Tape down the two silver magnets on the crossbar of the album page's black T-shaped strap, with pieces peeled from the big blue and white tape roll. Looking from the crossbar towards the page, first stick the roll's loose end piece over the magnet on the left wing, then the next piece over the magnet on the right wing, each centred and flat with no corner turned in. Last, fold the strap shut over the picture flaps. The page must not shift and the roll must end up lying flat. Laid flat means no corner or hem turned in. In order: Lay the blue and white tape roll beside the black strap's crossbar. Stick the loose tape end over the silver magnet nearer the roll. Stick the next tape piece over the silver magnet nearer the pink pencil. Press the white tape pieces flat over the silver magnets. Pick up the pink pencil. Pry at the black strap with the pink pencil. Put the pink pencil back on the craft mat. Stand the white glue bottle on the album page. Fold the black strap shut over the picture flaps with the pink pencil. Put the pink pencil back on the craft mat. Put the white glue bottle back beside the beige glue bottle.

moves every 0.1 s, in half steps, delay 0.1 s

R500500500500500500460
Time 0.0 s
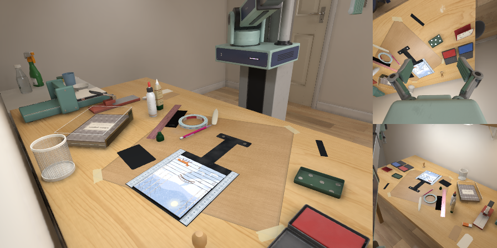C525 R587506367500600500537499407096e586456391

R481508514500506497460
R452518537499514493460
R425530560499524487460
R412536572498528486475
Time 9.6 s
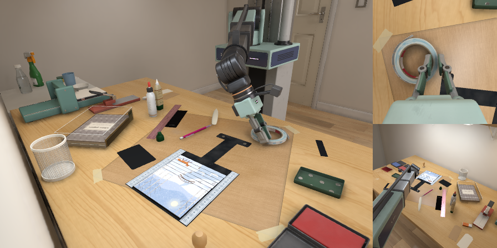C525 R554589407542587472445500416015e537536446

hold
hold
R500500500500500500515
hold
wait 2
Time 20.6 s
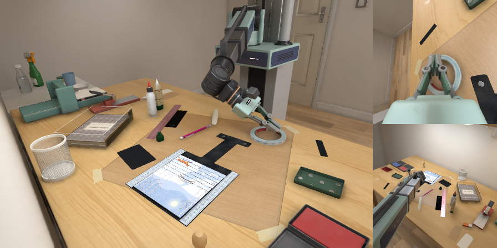C525 R559582410575556463434551445001e525545453

R405510501469488504500
R449506499483494502500
hold
hold
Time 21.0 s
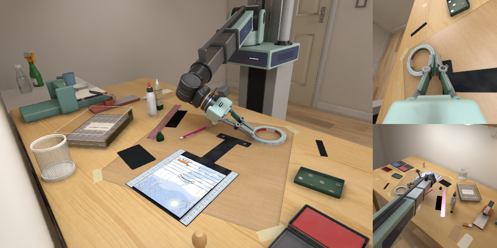C525 R541584410577549459438538431001e509550455

hold
hold
R491512489
R483524480
R483526480
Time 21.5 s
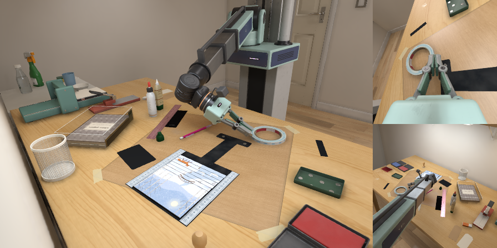C525 R541584410576549459438537431001e508550455

R489520488
R496514495
R499512498
hold
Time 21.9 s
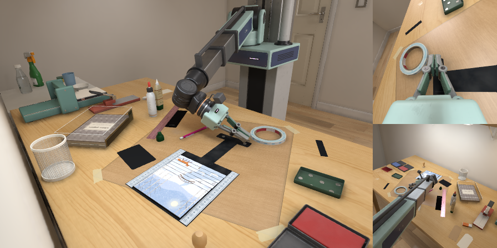C525 R538588407576549459438537431001e506553452

hold
hold
hold
R500500500500500500512
R500498500
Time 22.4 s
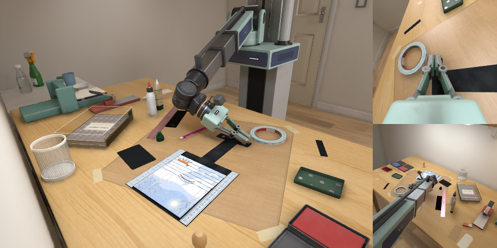C525 R538589407576549459438537431001e506554452

hold
hold
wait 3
R497500500
R495498497
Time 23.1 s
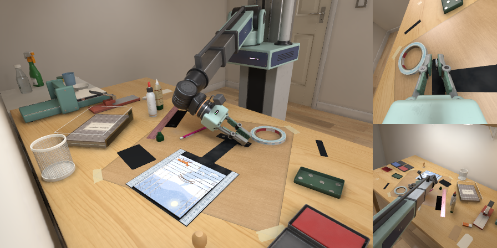C525 R538588407576549459438537431013e506554452

R493498492
R492498491
R492500491
R492498491
